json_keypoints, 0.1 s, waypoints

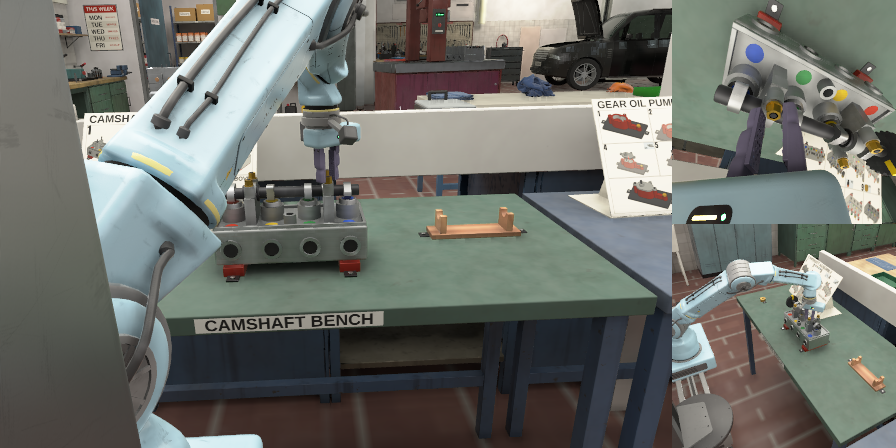R 658 -185 176, 0 0 -100, -63 78 0, 20. Base. Camera -208 -170 395, 94 -4 -34, -5 -100 -2
{"arm": {"points": [657.8, -184.9, 296.3, 670.1, -200.7, 176.3, 645.0, -169.8, 176.3]}, "base": [0.0, 0.0, 0.000]}

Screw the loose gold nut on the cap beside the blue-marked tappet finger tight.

{"arm": {"points": [653.2, -190.6, 296.3, 672.5, -196.1, 176.3, 634.0, -186.0, 176.3]}, "base": [0.0, -0.3, 0.000]}
